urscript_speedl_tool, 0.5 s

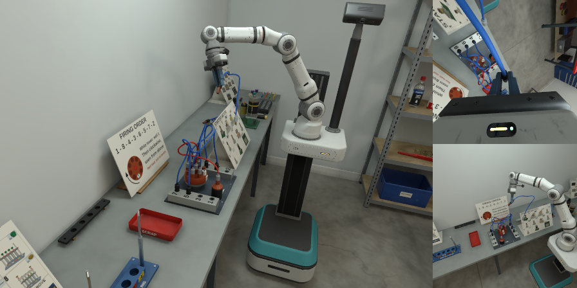R 41 392 1386, 28 89 -36, 70 -45 -55, 13. Base. Camera 1716, 3 45 89, 100 -6 0

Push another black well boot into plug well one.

speedl(in_tool([-0.001, 0.000, 0.000, 0.00, 0.00, 0.00]), a=5)
rq_move(254)
set_base([0.178, 0.000, 0.000])
